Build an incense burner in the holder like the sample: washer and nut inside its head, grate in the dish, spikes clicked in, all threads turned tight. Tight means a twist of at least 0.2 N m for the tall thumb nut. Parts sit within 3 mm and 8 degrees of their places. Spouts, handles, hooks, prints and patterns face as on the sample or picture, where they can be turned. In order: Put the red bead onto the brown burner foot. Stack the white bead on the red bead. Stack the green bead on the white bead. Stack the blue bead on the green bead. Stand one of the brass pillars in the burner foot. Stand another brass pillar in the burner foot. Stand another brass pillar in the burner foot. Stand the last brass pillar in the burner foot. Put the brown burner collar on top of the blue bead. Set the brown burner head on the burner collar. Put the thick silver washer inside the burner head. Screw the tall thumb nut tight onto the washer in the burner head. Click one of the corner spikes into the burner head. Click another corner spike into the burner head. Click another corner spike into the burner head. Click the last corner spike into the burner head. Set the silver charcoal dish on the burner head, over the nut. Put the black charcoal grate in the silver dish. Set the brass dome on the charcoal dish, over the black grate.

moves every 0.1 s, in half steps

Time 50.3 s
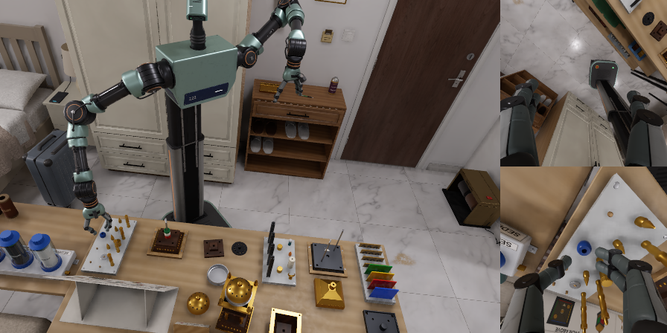C542 R357826490511598484583499555035t500473646i512525647m488525647e343706547 L562698601500600500419500441126t500575645i512426647m488426647e559624679

hold
hold
hold
hold
hold
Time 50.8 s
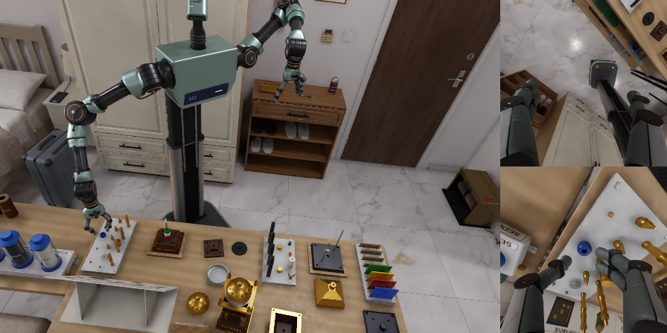C542 R357826490511598484583500556035t500473646i512525647m488525647e343706547 L562698601500600501419500441126t500575645i512426647m488426647e559624679

hold
R502498502
hold
R500498502
hold
R498504502
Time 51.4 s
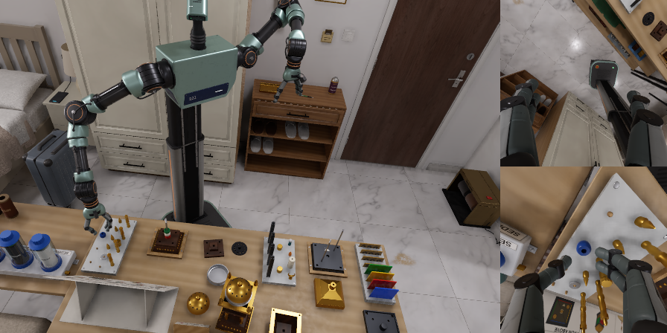C542 R357826490511598484583500556035t500473646i512525647m488525647e343706547 L562698601500600501419500441126t500575645i512426647m488426647e559624679

R498512502
R498520502
R498522500
R498522502
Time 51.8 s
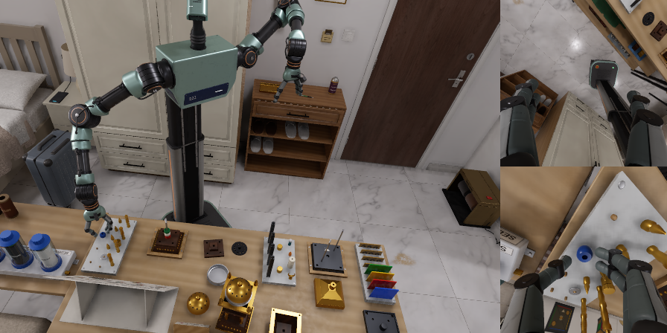C542 R357831490511598484583500556035t500473646i512525647m488525647e346711549 L562698601500600501419500441126t500575645i512426647m488426647e559624679

R500520502
R500514500
hold
R500500502
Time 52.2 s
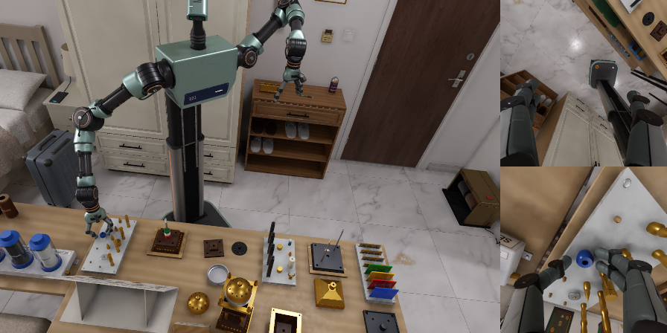C542 R357834490511598484583500556035t500473646i512525647m488525647e348715550 L562698601500600500419500441126t500575645i512426647m488426647e559624679

hold
hold
Rt500506500i500495500m500494500
R500500500
Rt500506500i500495500m500494500
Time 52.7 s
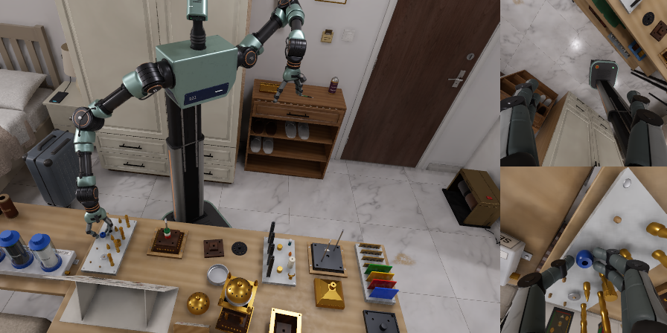C542 R357834490511598484583500556026t500478646i512521647m488521647e348715550 L562698601500600500419500441126t500575645i512426647m488426647e559624679

Rt500506500i500495500m500494500
Rt500506500i500495500m500494500
Rt500501500i500495500m500499500
Rt500500499i500498500
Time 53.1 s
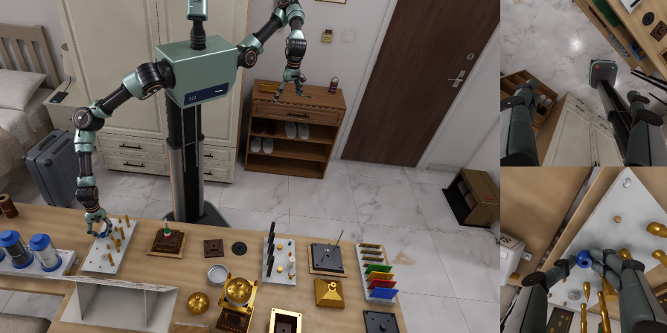C542 R357834490511598484583500556020t500481646i512517647m488519648e348715550 L562698601500600500419500441126t500575645i512426647m488426647e559624679

R498498502t500506498i500498499m500495498
R498484502t500510496i500496498m500493497
R500470500t500509497m500493498
R503458494
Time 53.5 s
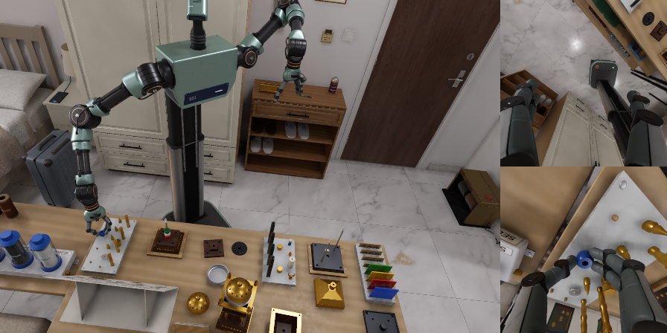C542 R357830489511598484583500556018t500482645i512517647m488518647e346712549 L562698601500600501419500441126t500575645i512426647m488426647e559624679

R509452487
R525442475
R544432461i500495499m500492498
R563434457
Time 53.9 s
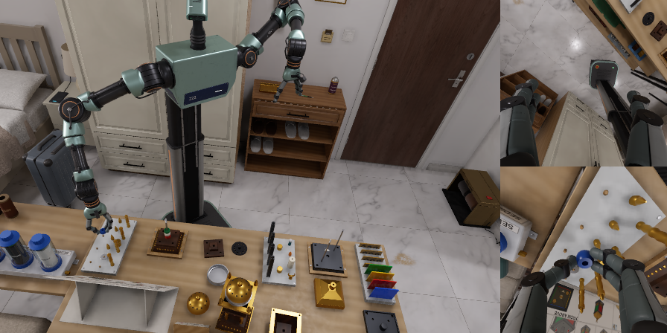C542 R363817483511598484583500556018t500482645i512517647m488518647e342699540 L562698601500600500419500441126t500575645i512426647m488426647e559624679

R578442459t500508497i500495498
R587448468
R592452475t500509497
R597454485m500492497
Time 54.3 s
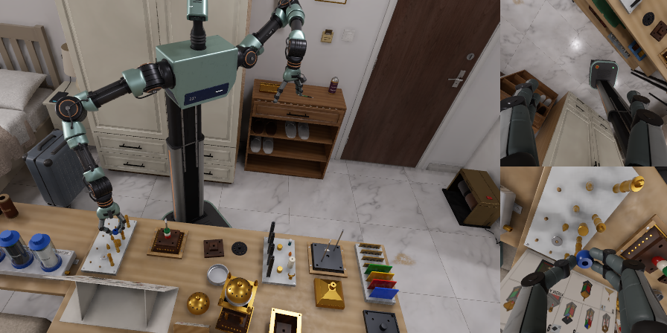C542 R382807476510598484583500556018t500482645i512517646m488518647e344692531 L562698601500600501419500441126t500575645i512426647m488426647e559624679

R600456493500502500500
R599456503i500495498
R598458509
R598458515i500494498
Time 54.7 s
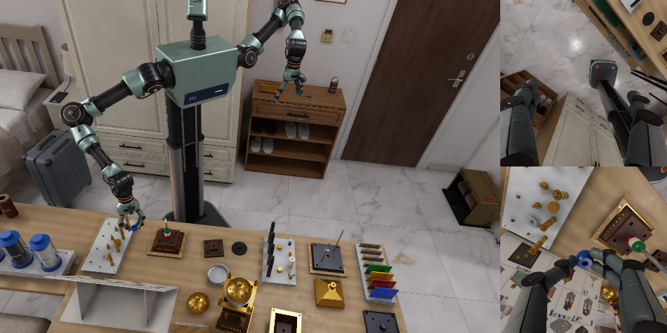C542 R404797476510598484583500555018t500482645i512516646m488518647e346700532 L562698601500600501419500441126t500575645i512426647m488426647e559624679

R595458519t500510497m500491497
R598456527
R592460532
R582468535
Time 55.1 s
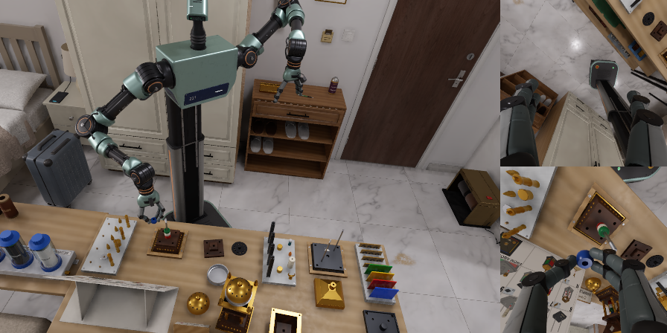C542 R424789481510598484584500555018t500482646i512516646m488518647e355718538 L562698601500600501419500441126t500575645i512426647m488426647e559624679

R570476534
R550494529
R528508519
R511510509
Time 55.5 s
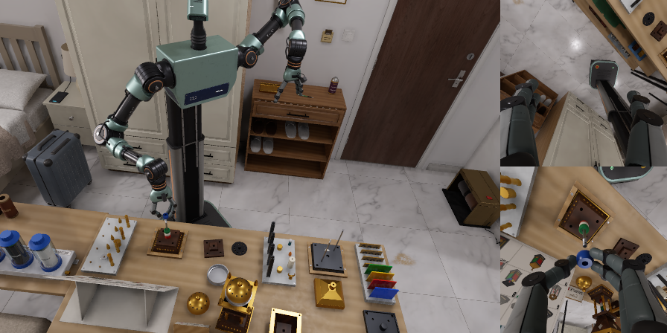C542 R434788486510598484583500555018t500482646i512516646m488518647e366733546 L563698601500600501419500441126t500575645i512426647m488426647e559624679

hold
hold
hold
hold
hold
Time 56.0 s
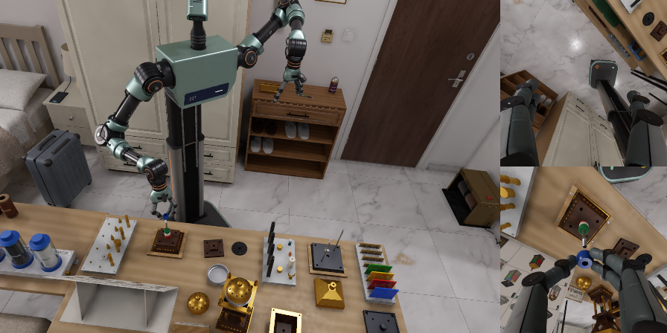C542 R434789486510598484583500555018t500482646i512516646m488518647e367734547 L562698601500600501419500441126t500575645i512426647m488426647e559624679

hold
R496500502
R496500502
hold
hold
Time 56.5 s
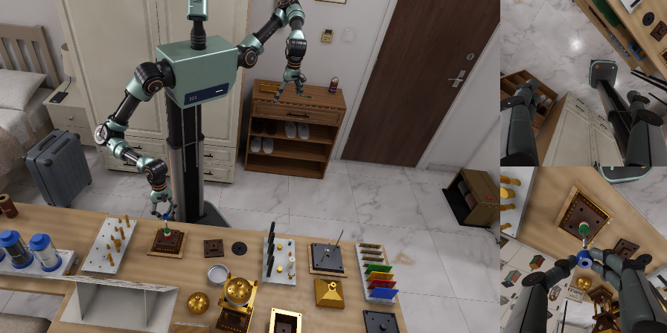C542 R433789486510598484583500555018t500482646i512516646m488518647e367733547 L562698601500600501419500441126t500575645i512426647m488426647e559624679

R497502508
R494506515
R493508513
R497510506
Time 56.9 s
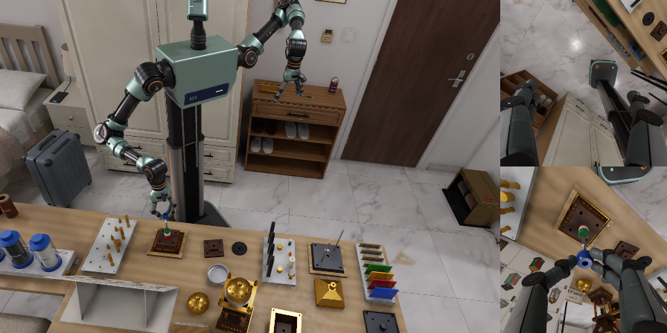C542 R433790488510598484583500555018t500482646i512516646m488518647e366733548 L562698601500600500419500441126t500575645i512426647m488426647e559624679

R498512502
R498516500
R498522500
R498532502
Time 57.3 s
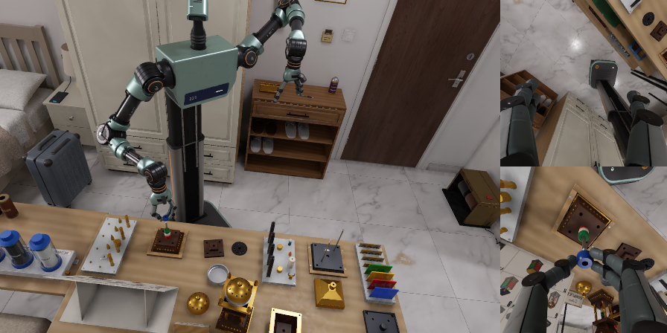C542 R433795488510598485583500555018t500482646i512516646m488518647e367735550 L562698601500600501419500441126t500575645i512426647m488426647e559624679

R498548502
R498560502498502500500
R500556502
R500548502
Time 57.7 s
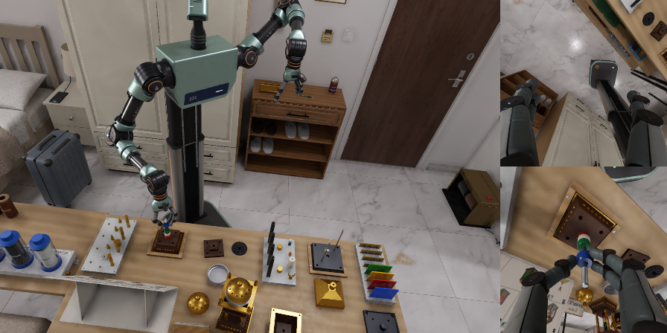C542 R433807488510598484584501554018t500482646i512516646m488518647e373740556 L562698601500600500419500441126t500575645i512426647m488426647e559624679

R498536502
R498524502
R498510502
hold
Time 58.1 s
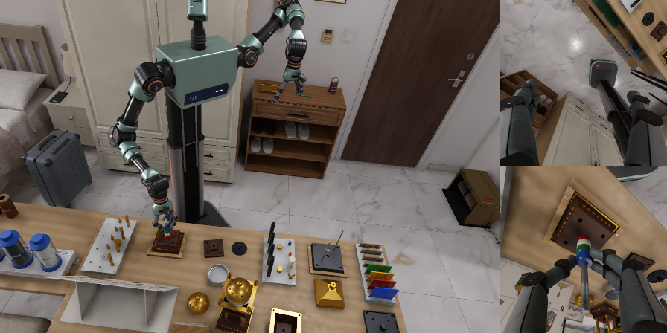C542 R433812488510598484584501554018t500482646i512516646m488518647e376742558 L562698601500600501419500441126t500575645i512426647m488426647e559624679

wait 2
Rt500505498i500497499m500495498
R498496500t500501500i500499500m500499500
Rt500498500i500502500m500501500
Rt500497500i500503500m500503500
Rt500497500i500504500m500504500
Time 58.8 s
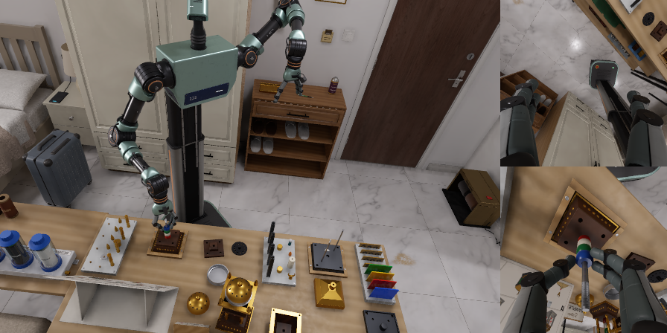C542 R433811488510598484584501554022t500480646i512518646m488520647e376741557 L563698601500600500419500441126t500575645i512426647m488426647e559624679

Rt500493500i500507500m500507500
Ri500505500m500505499
Rt500496499i500504500
R498496502t500499499
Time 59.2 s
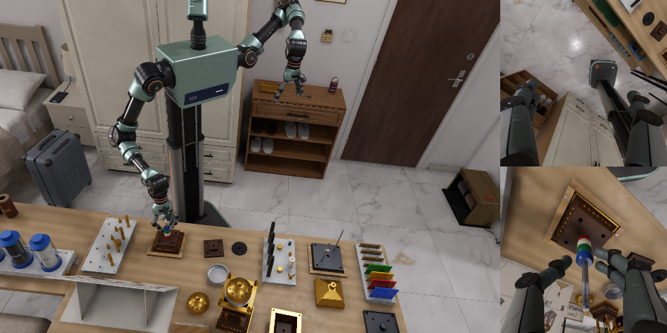C542 R433811488510598484584501554034t500474646i512524646m488525646e376741557 L563698601500600500419500441126t500575645i512426647m488426647e559624679

R497484506
R491472511502498500500
R479468527506494503500
R464470538509492505500m500499500
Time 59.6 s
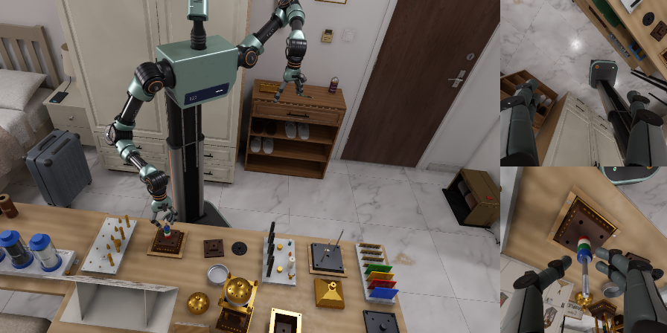C542 R431807491509599486583500556035t500474645i512525646m488526646e371739557 L563698601500600501419500441126t500575645i512426647m488426647e559624679

R440482535509492507500
R419492527509492507500
R402504519509492505500
R395512516509492505500
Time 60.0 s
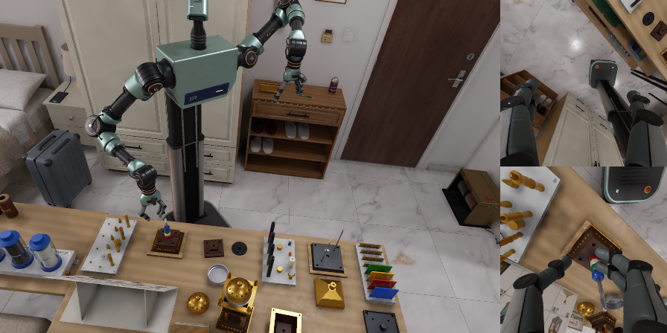C542 R415805497505600492579501561034t500474645i512525646m488525646e354724551 L562698601500600500419500441126t500575645i512426647m488426647e559624679

R391516518507494505500
R396518522506496503500
R400518525506496503500
R412516526504496504500
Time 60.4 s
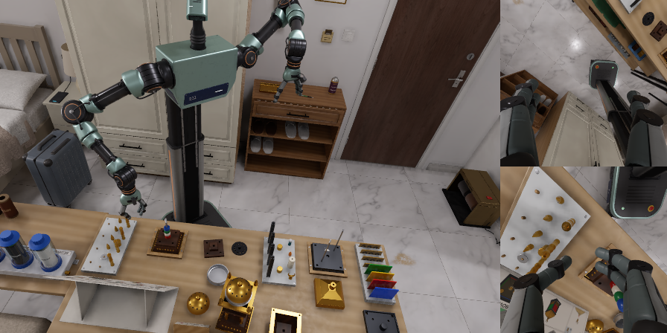C542 R392809501502600497577500564034t500474645i512525646m488525646e343700541 L562698601500600500419500441126t500575645i512426647m488426647e559624679

R434514524504496504500
R456510517504496504500
R479506508
hold
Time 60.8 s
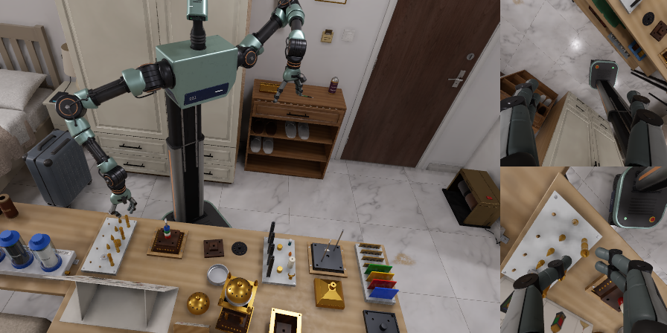C542 R382812505500600500575500566034t500474645i512525646m488525646e341693537 L562698601500600501419500441126t500575645i512426647m488426647e559624679

R500498502
hold
hold
hold
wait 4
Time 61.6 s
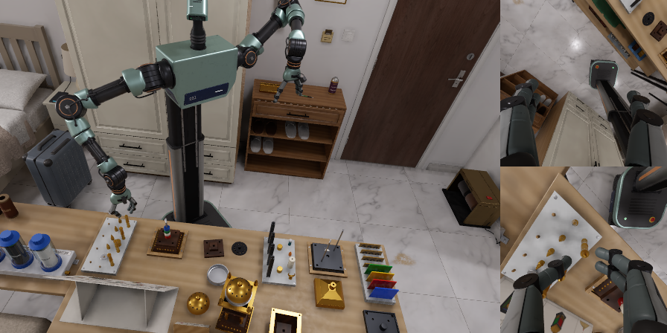C542 R382811505500600500575500566034t500474645i512525646m488525646e341693537 L562698601500600501419500441126t500575645i512426647m488426647e559624679

R500512500t500504500i500495500m500496500
R500526500
R498534502500498500500t500504500
R498532502
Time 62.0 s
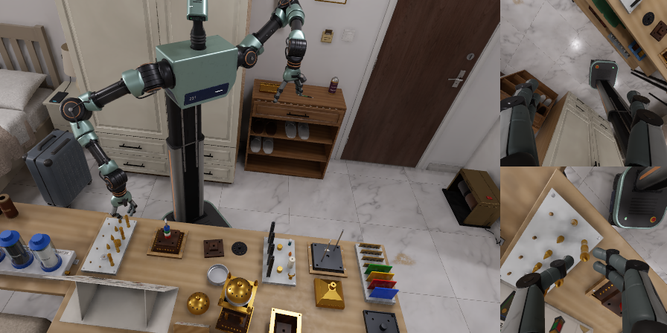C542 R382816505500600500575500566027t500477645i512521646m488521646e342702545 L562698601500600501419500441126t500575645i512426647m488426647e559624679

R498528502m500499500
R500524502t500502500i500498500m500499500
R500516500t500501500i500500501
Rt500503499i500498499m500499500
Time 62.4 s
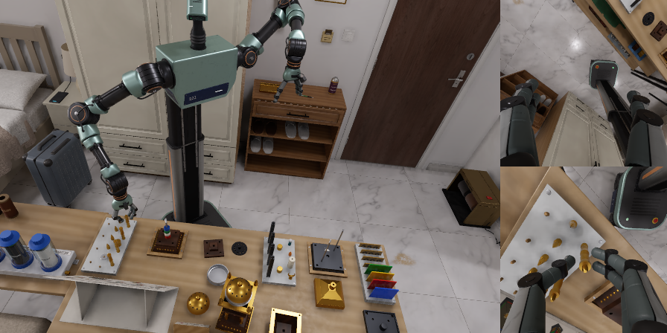C542 R382822505500600500575500567024t500479645i512519647m488520646e345710551 L562698601500600500419500441126t500575645i512426647m488426647e559624679

Rt500499500i500501500m500500501
hold
Rt500503501i500497501m500497501
Ri500496500m500495500
R500500502t500505500i500495500m500494500
Rt500505500i500494500m500494500
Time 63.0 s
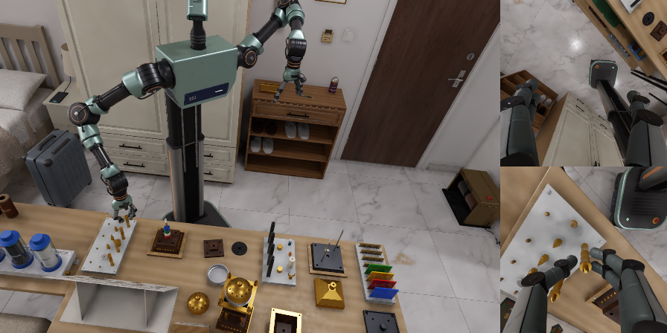C542 R382822505500600500575500567017t500483646i512516647m488516647e345710551 L562698601500600500419500441126t500575645i512426647m488426647e559624679

Rt500505500i500495500m500494500
Rt500505500i500495500m500494500
Rt500505500i500494500m500494500
Rt500500499i500497500m500499500
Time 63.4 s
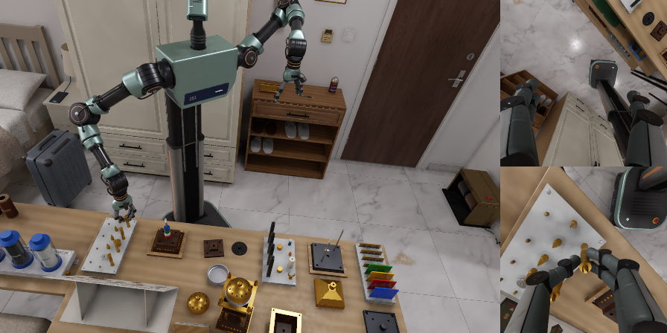C542 R382822505500600500575500567007t500487646i512511647m488511648e345710551 L562698601500600500419500441126t500575645i512426647m488426647e559624679

Rt500505498i500497498m500496498
Rt500509496i500495497m500493497
R500498500t500511496i500494497m500492497
R500488500t500508497i500495498m500494497
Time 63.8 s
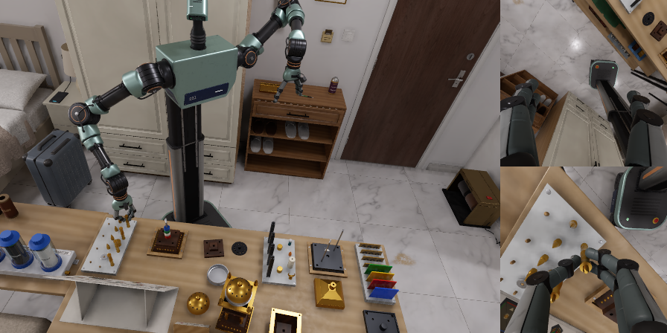C542 R382822505500600500575500566005t500488645i512510647m488510647e345710551 L562698601500600501419500441126t500575645i512426647m488426647e559624679

R500478500
R498472502
R500470502i500494498
R500472502t500509496i500494497m500493497
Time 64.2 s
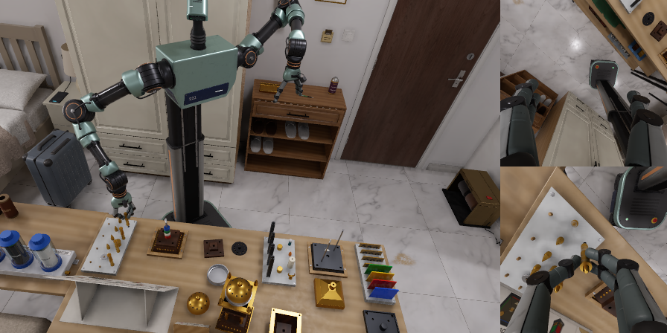C542 R382817505500600500575500567005t500488645i512510647m488510647e342703546 L562698601500600500419500441126t500575645i512426647m488426647e559624679

R500478502t500510496i500493497m500492497
R500486502i500492497
hold
hold
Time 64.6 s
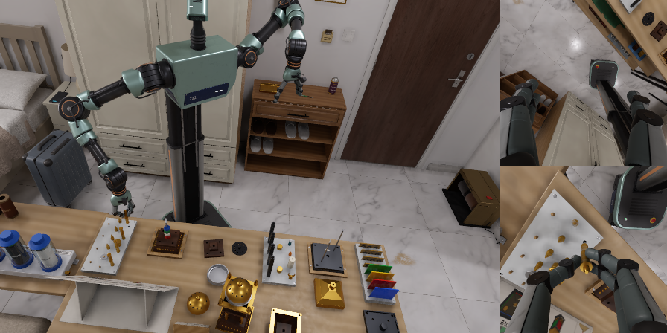C542 R382814505500600500575500566005t500489645i512510646m488510647e341698541 L562698601500600501419500441126t500575645i512426647m488426647e559624679

hold
R514494498
R530490495
R553486488
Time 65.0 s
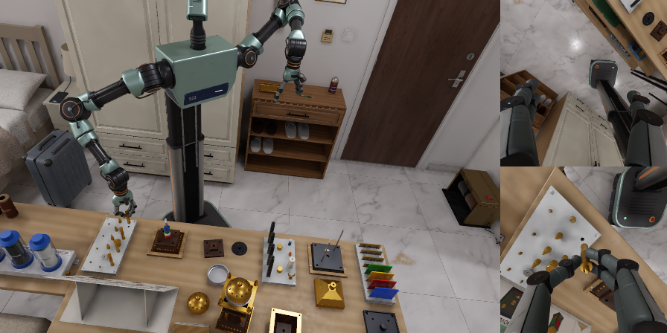C542 R385813504500600500575500566005t500489645i512510646m488510647e342700542 L562698601500600501419500441126t500575645i512426647m488426647e559624679

R571486484
R587488482500502500500
R594490481
R594490481
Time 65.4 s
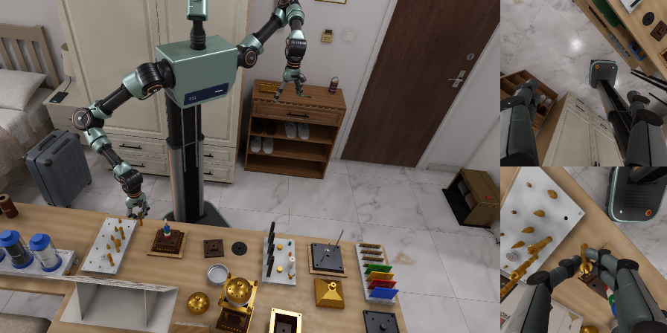C542 R402811500500600500575500566005t500489645i512510646m488510647e350718549 L562698601500600501419500441126t500575645i512426647m488426647e559624679

R596490481
R590492480498502500500
R579494483
R557496487
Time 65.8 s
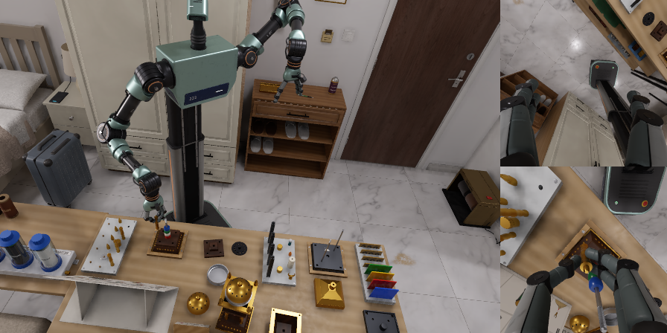C542 R421809496500600500576500565005t500489645i512510646m488510647e369737554 L563698601500600501419500441126t500575645i512426647m488426647e559624679

R537498492
R516500498
hold
hold
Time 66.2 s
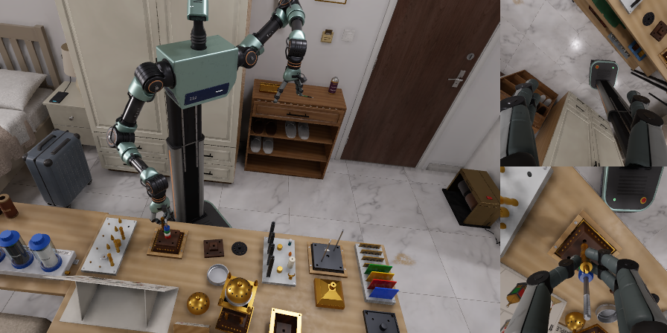C542 R427809494500600500576500565005t500489645i512510646m488510647e375741554 L563698601500600500419500441126t500575645i512426647m488426647e559624679

R498498500500500500500
hold
R498498502
R494500505502500498500
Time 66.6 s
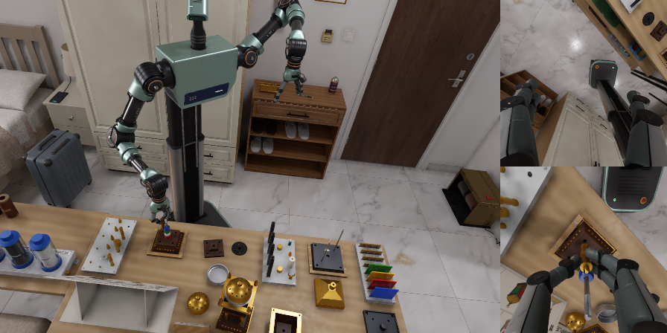C542 R427809494500600500576500565005t500489645i512510646m488510647e375741554 L562698601500600500419500441126t500575645i512426647m488426647e559624679

R491504507504500498500
R493508507504500498500
R496510504
R498510502
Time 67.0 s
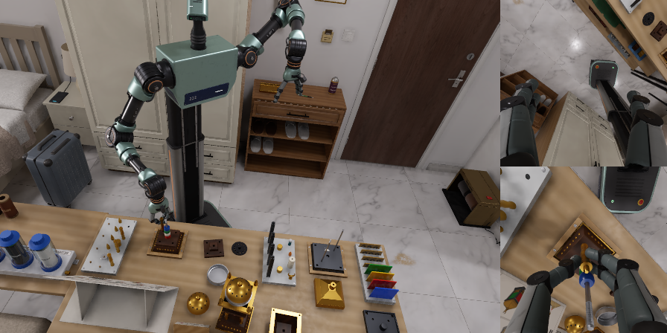C542 R426811495501600502576498565005t500489645i512510646m488510647e374740554 L562698601500600500419500441126t500575645i512426647m488426647e559624679

R500510502
R500512502
R498512502
hold
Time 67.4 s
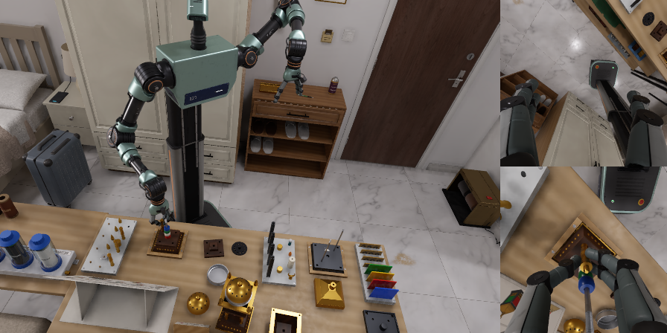C542 R426814495501600502576498565005t500489645i512510646m488510647e376741555 L563698601500600500419500441126t500575645i512426647m488426647e559624679

hold
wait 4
R498498500
hold
hold
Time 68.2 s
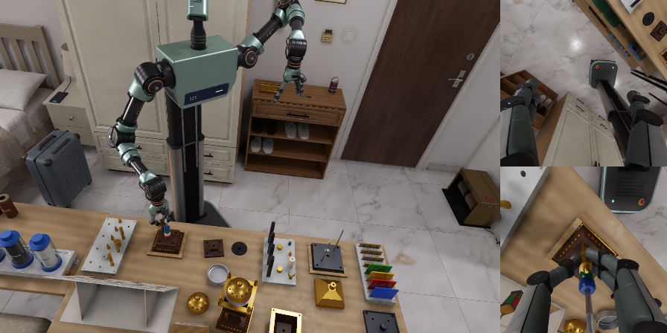C542 R426814495501600502576498565005t500489645i512510646m488510647e376741555 L562698601500600501419500441126t500575645i512426647m488426647e559624679

hold
Rt500505498i500496498m500496498
Rt500501500i500499500m500499500
Rt500498500i500502500m500502500
Rt500497500i500503500m500503500
Rt500496500i500504500m500504500
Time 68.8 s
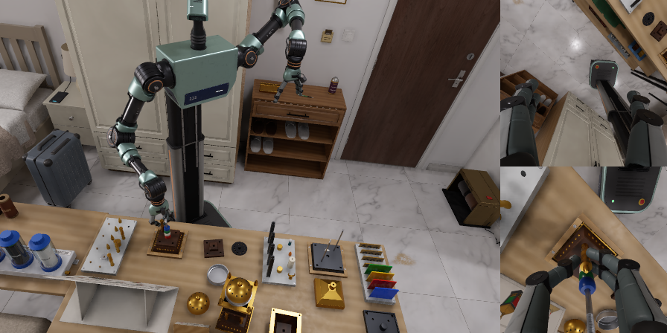C542 R426814495501600502576498565009t500486646i512512647m488512647e376741555 L563698601500600501419500441126t500575645i512426647m488426647e559624679

R498498502t500493500i500508500m500509500
Ri500507500
Rm500505500
Rt500498500i500502500
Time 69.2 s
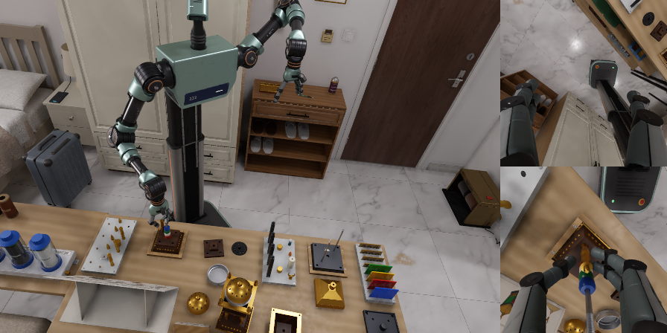C542 R426814495501600502576498565023t500480646i512520647m488520647e376741555 L562698601500600500419500441126t500575645i512426647m488426647e559624679

R498496502
R498480502
R498462500
R494448499
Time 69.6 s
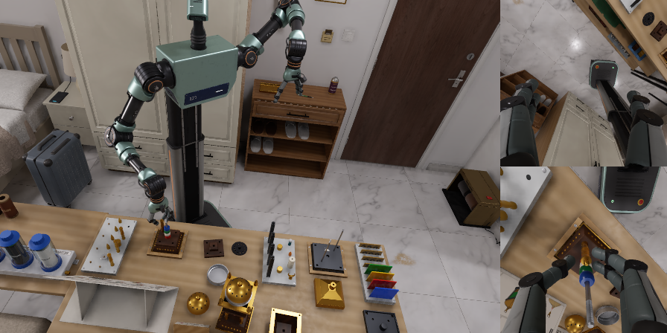C542 R425809495501600502576498565024t500479646i512520647m488520647e374740554 L563698601500600500419500441126t500575645i512426647m488426647e559624679

R488442497500502500500
R463452492500506500500
R436466483500508500500
R411486476500508500500
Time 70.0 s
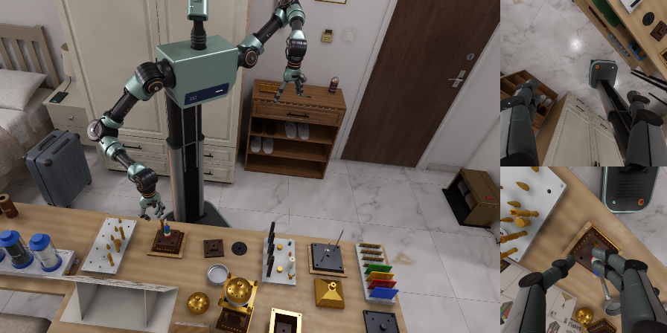C542 R416800492501600501578498562024t500479646i512520647m488520647e361728546 L563698601500600500419500441126t500575645i512426647m488426647e559624679

R398502473498506500500
R393518476498506500500
R393528482500506500500
R402534489500506502500
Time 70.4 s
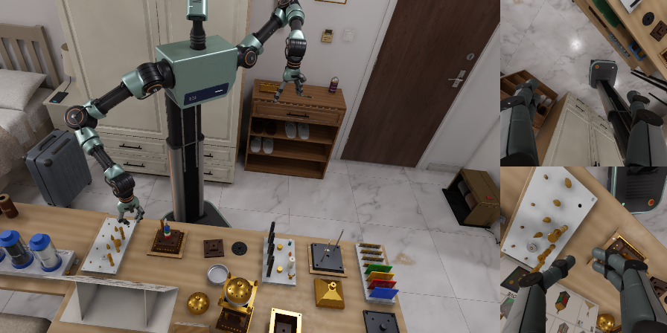C542 R393805488501600501581499558024t500479646i512520647m488520647e347707537 L562698601500600501419500441126t500575645i512426647m488426647e559624679

R409536494498504502500
R434532500498504500500
R456524503
R480514504500502500500
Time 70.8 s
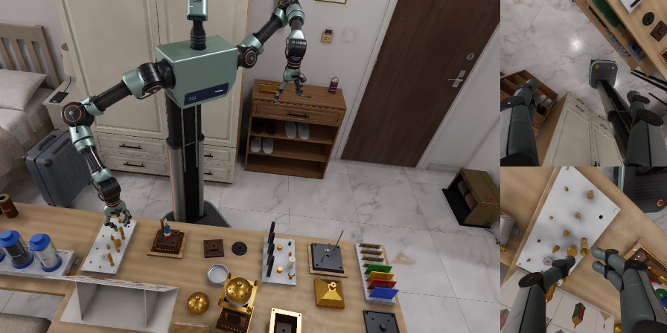C542 R381811487500600500583500556024t500479646i512520647m488520647e345702537 L562698601500600500419500441126t500575645i512426647m488426647e559624679

hold
hold
hold
hold
